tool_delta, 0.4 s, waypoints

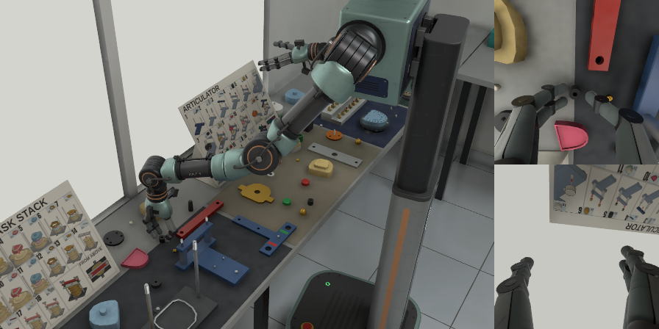R 81 884 1848, -89 25 38, -36 12 -93, 126, tips 0 -75 146, 12 74 147, -12 74 147. L -251 1190 1265, 1 100 0, 80 -1 -60, 26, tips 0 22 145, 12 -21 147, -12 -21 147. Base. Camera 2019, 0 59 81, 100 0 0

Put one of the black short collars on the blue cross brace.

R500500500 L500500509500500500501t500500500i500500501m500500500 B500500500
